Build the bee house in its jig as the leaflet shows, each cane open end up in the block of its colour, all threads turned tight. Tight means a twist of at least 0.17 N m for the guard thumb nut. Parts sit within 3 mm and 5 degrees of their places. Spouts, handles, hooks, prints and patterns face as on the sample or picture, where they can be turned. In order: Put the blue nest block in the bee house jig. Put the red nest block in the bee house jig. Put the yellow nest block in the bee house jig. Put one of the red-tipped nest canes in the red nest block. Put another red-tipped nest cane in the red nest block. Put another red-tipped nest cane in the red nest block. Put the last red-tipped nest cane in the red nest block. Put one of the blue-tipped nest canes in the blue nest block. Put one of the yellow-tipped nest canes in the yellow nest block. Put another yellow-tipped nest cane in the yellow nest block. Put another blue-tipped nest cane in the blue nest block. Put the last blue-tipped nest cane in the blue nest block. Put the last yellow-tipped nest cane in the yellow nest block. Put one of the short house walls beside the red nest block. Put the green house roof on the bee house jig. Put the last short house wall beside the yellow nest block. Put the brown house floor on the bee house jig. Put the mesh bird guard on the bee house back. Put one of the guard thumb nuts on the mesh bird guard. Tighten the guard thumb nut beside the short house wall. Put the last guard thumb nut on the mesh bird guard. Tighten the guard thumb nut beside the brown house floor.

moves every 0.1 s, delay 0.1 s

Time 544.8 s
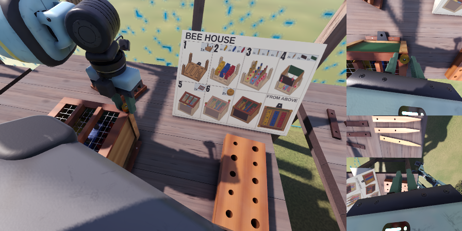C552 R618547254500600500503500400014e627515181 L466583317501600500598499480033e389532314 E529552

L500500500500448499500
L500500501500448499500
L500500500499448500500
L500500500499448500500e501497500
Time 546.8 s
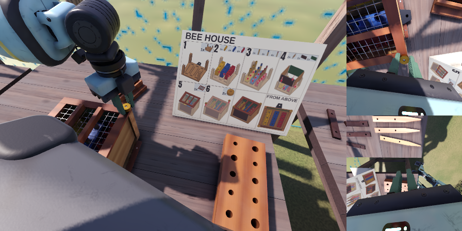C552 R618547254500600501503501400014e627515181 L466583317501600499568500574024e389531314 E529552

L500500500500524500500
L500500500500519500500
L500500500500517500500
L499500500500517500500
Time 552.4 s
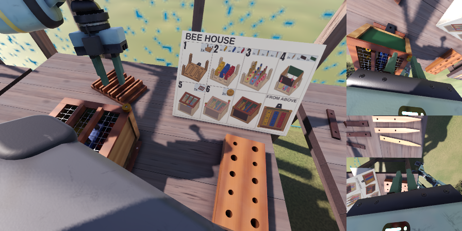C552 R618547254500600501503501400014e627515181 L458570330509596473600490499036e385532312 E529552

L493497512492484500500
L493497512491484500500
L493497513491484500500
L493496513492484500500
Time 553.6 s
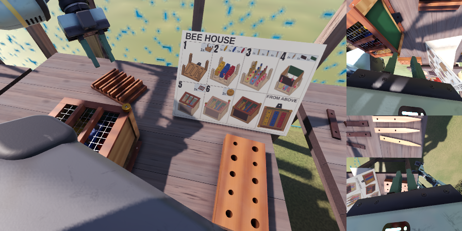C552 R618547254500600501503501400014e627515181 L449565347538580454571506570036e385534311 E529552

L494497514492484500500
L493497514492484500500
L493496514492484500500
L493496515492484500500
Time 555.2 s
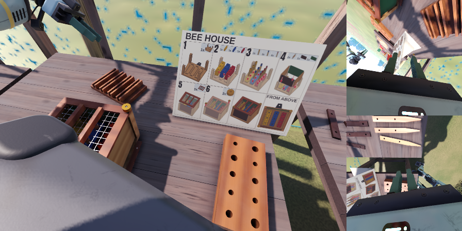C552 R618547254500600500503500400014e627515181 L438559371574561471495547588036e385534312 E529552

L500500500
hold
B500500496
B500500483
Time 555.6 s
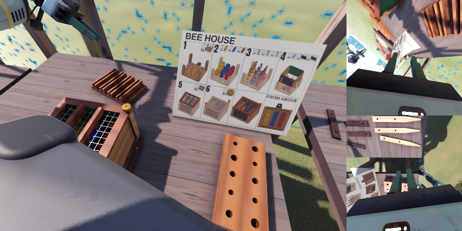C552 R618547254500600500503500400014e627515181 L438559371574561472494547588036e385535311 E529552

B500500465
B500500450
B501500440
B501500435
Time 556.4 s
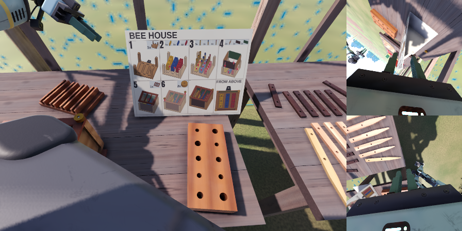C552 R618547254500600501503501400014e626515179 L438559371574561472494547588036e386534313 E529552

hold
hold
hold
hold
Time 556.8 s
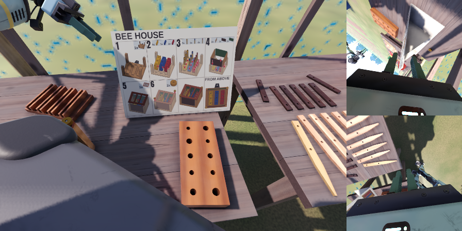C552 R618547254500600501503501400014e627515181 L438559371574561472494547588036e385535311 E529552

hold
hold
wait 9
L509500504500500500492
L518499508
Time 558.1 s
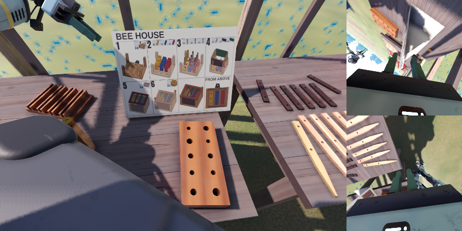C552 R618547254500600500503500400014e627515181 L438559371574561472494547588036e385535311 E529552

L524499509
L525500508
L526500505500499500500
L526499503
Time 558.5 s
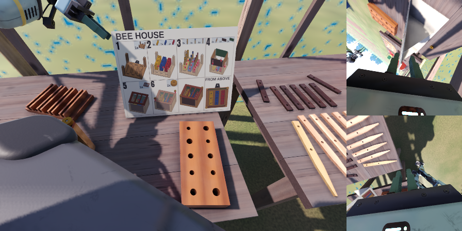C552 R618547254500600500503500400014e627515181 L447559375574561472494547588028e391534316 E529552

L527499502
L527500502
L527500502
L526500502e511496507
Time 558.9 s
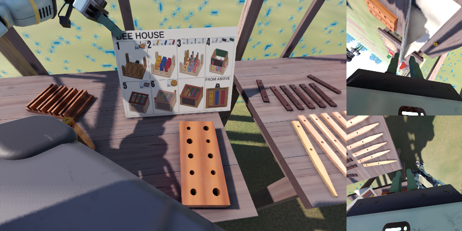C552 R618547254500600500503500400014e627515181 L459559376574561472494547588028e395534318 E529552

L524500501e511496506
L520499501e510498506
L512500501e506500503
Le502500501
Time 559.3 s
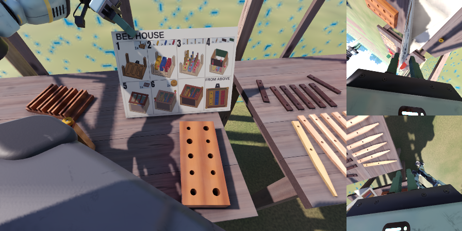C552 R618547254500600500503500400014e627515181 L469559376574561472494547588028e400533321 E529551

hold
hold
hold
hold
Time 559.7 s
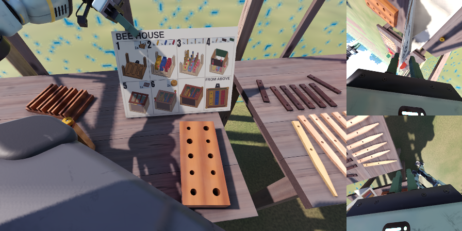C552 R618547254500600500503500400014e627515181 L470559377574561472494547588028e400533321 E529552

L500499498500500500495
L500498496
L500498497500500500495
hold
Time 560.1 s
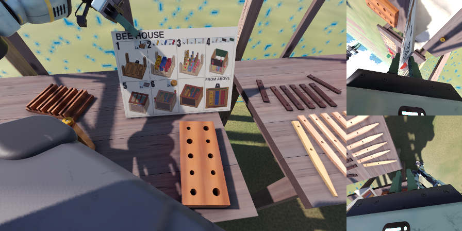C552 R618547254500600500503500400014e627515181 L471558375574561472494547588018e399533321 E529552

L500500500500500500495
hold
L500500500500500500496
L499500500
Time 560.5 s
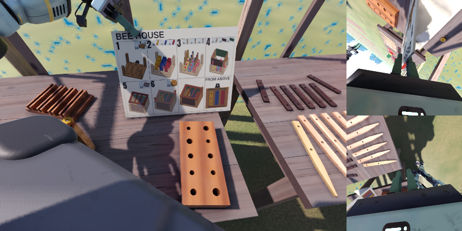C552 R618547254500600500503500400014e627515181 L471558375574561472494547588008e399533321 E529552

L496500499500500500497
L491500498
L485500497
L480500496
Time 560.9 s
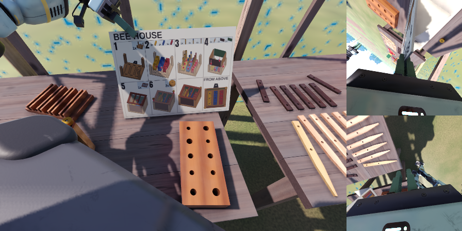C552 R618547254500600500503500400014e627515181 L468558375574561472493548588004e398533320 E529552

L476500496500500500497
L474500495
L473500495
L473500495501501499505
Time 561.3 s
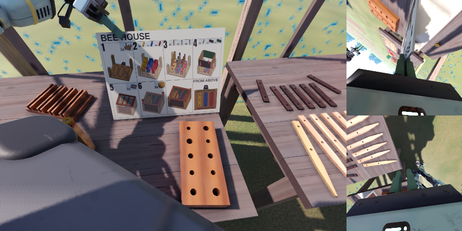C552 R618547254500600500503501400014e627515181 L456558373574562472493549587003e391534316 E529552

L474500496
L476500496e488499491
L480500496
L485500497
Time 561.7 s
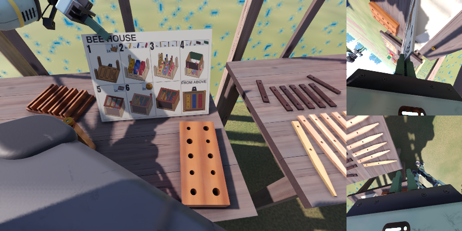C552 R618548255500600501503501400014e627516181 L447559371574561472493548587003e387535313 E529552

L490501498
L494500499
hold
hold
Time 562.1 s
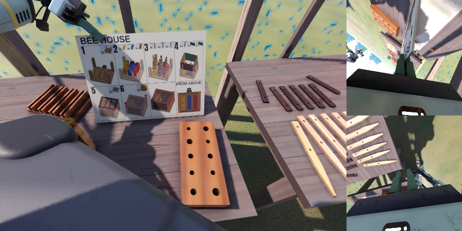C552 R618548255500600500503500400014e627515181 L443559371574561472493548587003e385535312 E529552

hold
R507509506502496497524e503513503 L500500500501501499527e500505500
R516518513505492494500e504517504
R522526518506490492500e504516501
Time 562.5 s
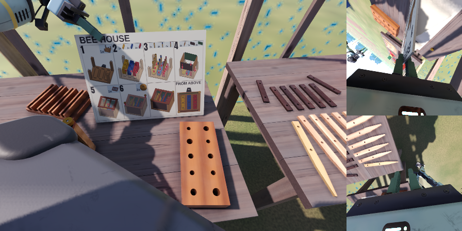C552 R621551257504600504508503400037e628518181 L443558370574561472494548587023e385535311 E529552

R525527521508488490500 L501498500
R526531521508487490500
R527530522508487490500 L499499501
R527531523508487489500 L492493503
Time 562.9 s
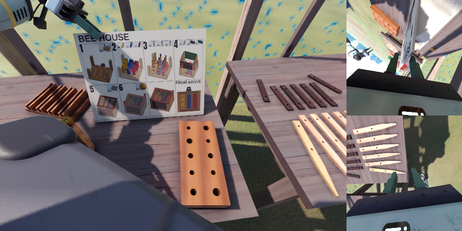C552 R631561265515598515525511404038e629522181 L443557370574561472494548588030e385535311 E529552

R526531522509487489500 L485486505
R526530520509487490500 L483481502501501502500
R526527518508487490500 L488478496503503504500
R525524513508487489500 L500476486505505507500
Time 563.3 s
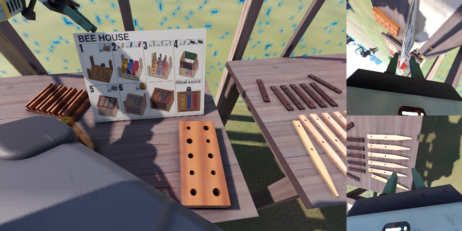C552 R642574274526592530545516412038e630528180 L437551371573563472494546588030e386533312 E529552

R525521505509487489500e500512484 L511478478507506510500
R530520494509487490500e498513474 L513486480508507512500
R535519484508487490500e496515466 L510495486509509512500
R537517473508487490500 L510501489509510513500
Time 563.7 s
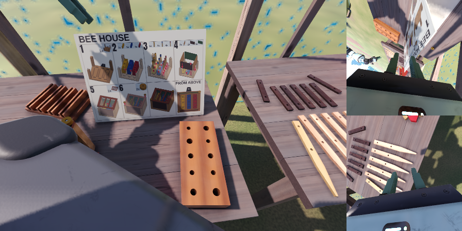C552 R654584275532583546564517425038e630533174 L440544364559576473497535593030e385529310 E529551

R535511465508487490500 L512501490509509513500
R533507460508488490500 L512501489509508512500
R530505457508488490500 L512502488509509512500
R523504454507489491500 L512502489509509513500e505489501
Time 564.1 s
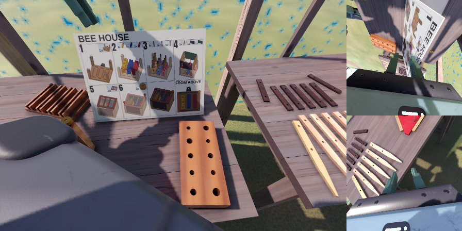C552 R669588259533571562579514441038e625541155 L445544359540589478505522597030e386527311 E529552

R516503450506490492500 L513501490509509513500e507488502
R508500448504491493500 L513500490509509512500e508493504
R501498447503493495500e469519461 L513501489509508512500e508494504
R495496447503494496500e465523463 L512501490509508513500
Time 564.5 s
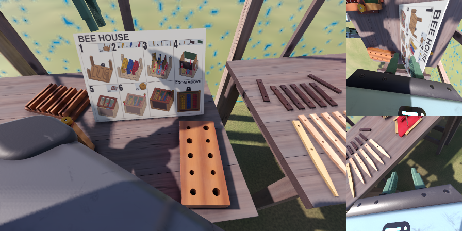C552 R675589237532562571588509453038e615548137 L451545354520597487515510598030e389523312 E529552

R492497446503495496500 L512500490509508512500
R491496447503495496500 L511500492508507510500
R491496447502494496500e462521475 L508500494506506508500
R491496447502494496500e464524481 L504500497
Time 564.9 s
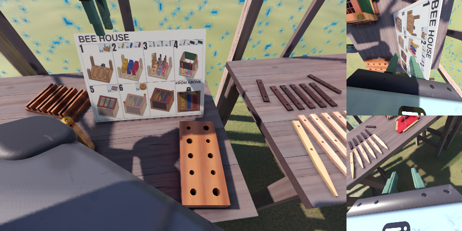C552 R671587211529557577592505461038e595559120 L456545350502600499526500597030e394519315 E529551

R492496447503495496500e467520485
R492496448503495496500e471517489
R492496449502495496500e474515492
R493497458502496497500
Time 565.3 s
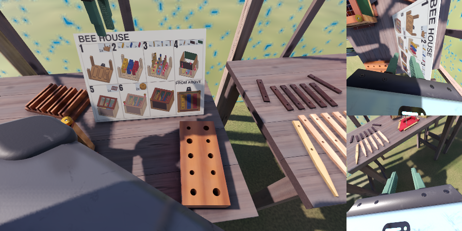C552 R668586190527552581595501468038e584566115 L456545350501600500527500596030e394519315 E529552

R495498470502497498500
R498500484
hold
L500500500
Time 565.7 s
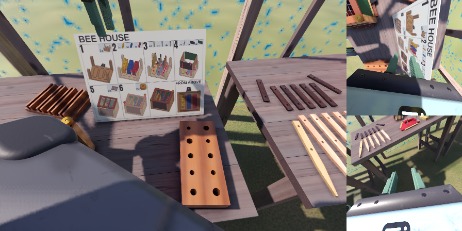C552 R666585179526549583596499471038e578569113 L456545350501600499527500596030e394519315 E529552

hold
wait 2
B500500502
B499498506
B498496511
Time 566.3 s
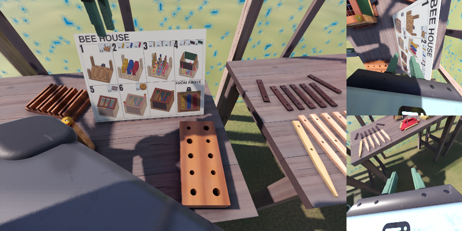C552 R666585179526550583596499471038e579569113 L456545350501600499527500596030e394519314 E529552

B497494517
B495492524
B494490530
B494487536
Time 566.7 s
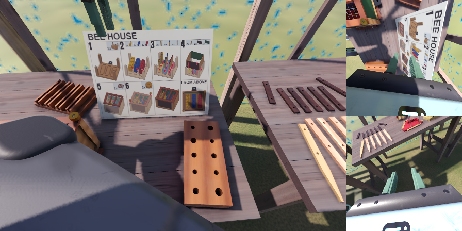C552 R666585179526550583596499471038e580569114 L456545350501600499527500596030e393519313 E529552

B493485541
B492484546
B491483551
B490481556
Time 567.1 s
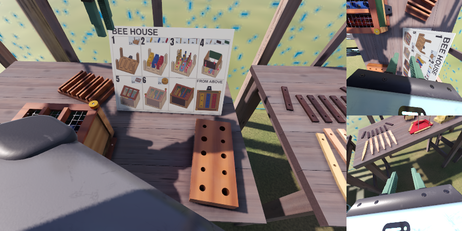C552 R666586179526550583596499471038e578569113 L456545350501600499527500596030e394519314 E529552

B490479560
B489477564
B489476568
B488475572
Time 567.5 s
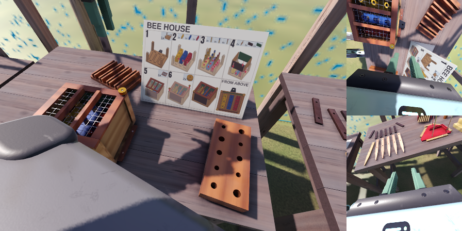C552 R666586179526550583596499471038e581569115 L456545350501600499527500596030e392519311 E529552

B488474575
B487473577
B487472580
B487471581
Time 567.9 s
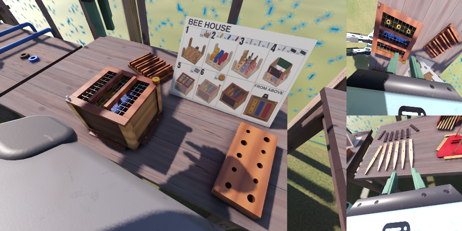C552 R666585179526550583596499471038e582569115 L456545350501600499527500596030e392519310 E529552

B487470584
B486470584
R500500500 B486470585
B486470584
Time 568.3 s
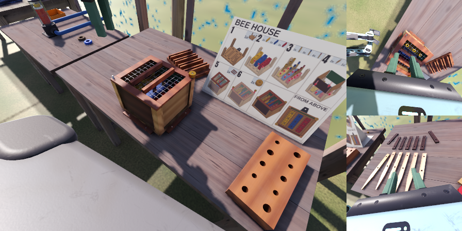C552 R666586180525550583596499471038e582569115 L456545350501600500527500596030e392519310 E529552

B487470585
B487471584
B487471582
B487472581
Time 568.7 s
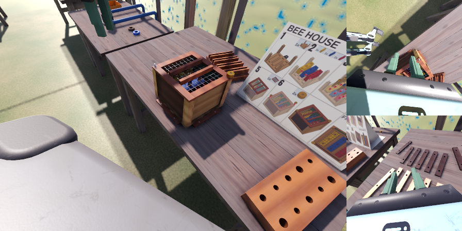C552 R666586179525550583596500471038e582569115 L456545350501600500527500596030e392519310 E529552

B487472580
B487473577
B488474573
B488476570
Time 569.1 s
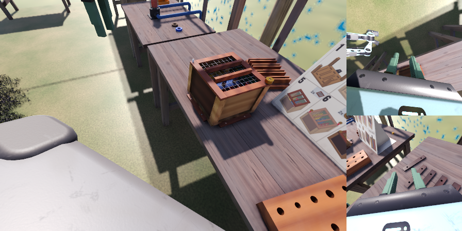C552 R666586180526550583596499471038e581569115 L456545350501600500527500596030e392519311 E529552

B489477567
B489478562
B490479558
B491481554
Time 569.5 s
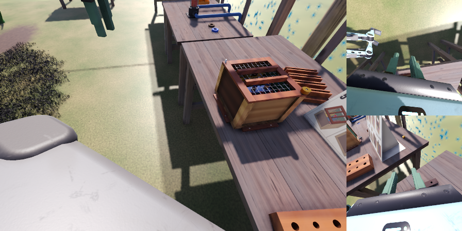C552 R666585179526550583596499471038e578569113 L456545350501600500527500596030e394519315 E529552

B492483550
B492485544
B493487539
B494489533
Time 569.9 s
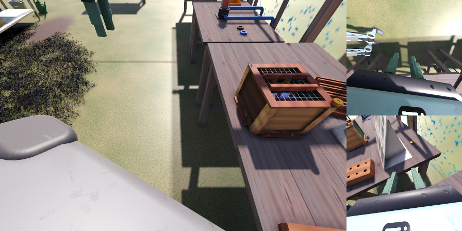C552 R666585179526550583596499471038e580569114 L456545350501600500527500596030e393519313 E529552

B495491527
B496493521
B497495515
B498497509
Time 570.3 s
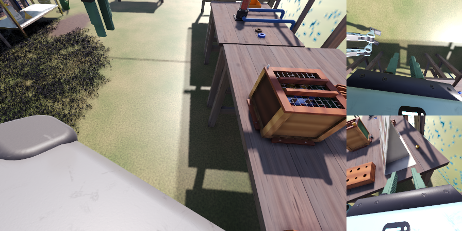C552 R666586179526550583596499471038e579569114 L456545350501600500527500596030e394519314 E529552

hold
hold
hold
E491500
